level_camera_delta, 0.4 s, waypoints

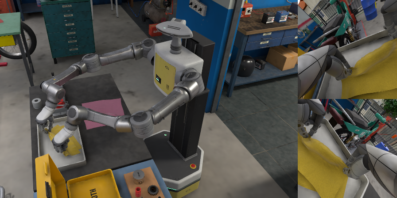R -539 1072 1079, 0 100 0, -64 0 -77, 0, tips 17 43 133, 18 62 134, 7 47 73, -11 45 64. L -421 1076 941, 0 100 -1, 71 0 70, 0, tips 17 -41 133, 18 -59 134, 7 -47 73, -11 -45 65. Base. Camera 1108, 2 61 79, 100 -3 0

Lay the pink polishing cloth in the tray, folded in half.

R500499500500501500514t498487502i498511502m500500505r500499507 L500500501501501501514t498512502i498487502m500500507r500502507 B499500500
